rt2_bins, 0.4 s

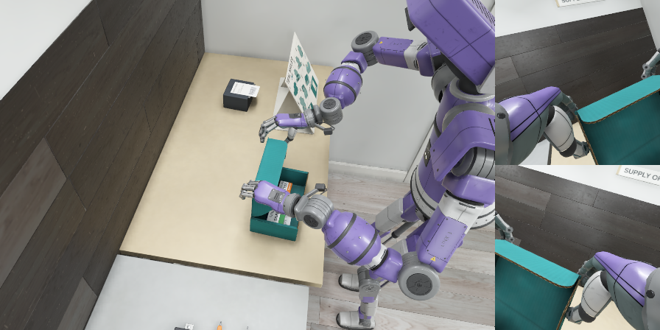R 505 -69 199, 47 31 -82, 86 3 50, 52, tips 13 13 124, 21 80 125, 4 80 125, -13 80 122. L 519 159 202, 44 -36 -82, -85 13 -51, 51, tips 13 -13 124, 21 -80 125, 4 -79 125, -13 -80 122. Base. Camera 443 848 1147, 10 -64 -76, -99 -17 1

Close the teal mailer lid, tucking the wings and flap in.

0 98 130 109 129 122 129 121 129 128 129 128 128 128 128 128 128 128 128 128 97 128 109 125 122 127 121 128 128 128 128 128 128 128 128 128 128 128 128 128 128 128
